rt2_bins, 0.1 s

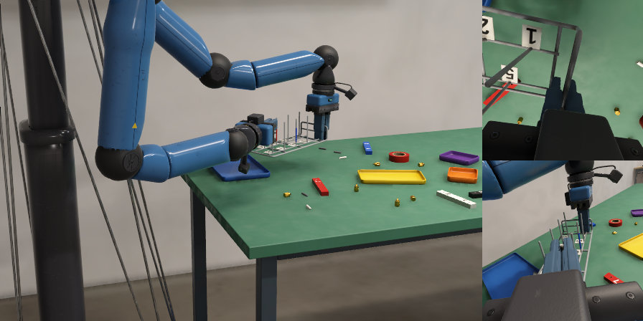R 453 56 179, 68 73 1, 73 -68 0, 5. L 647 175 106, -4 -2 -100, 87 50 -5, 8. Base. Camera -146 -1696 612, 27 92 -28, 96 -28 0

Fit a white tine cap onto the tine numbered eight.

0 128 128 128 128 128 132 255 128 128 128 128 128 128 254 128 128 128
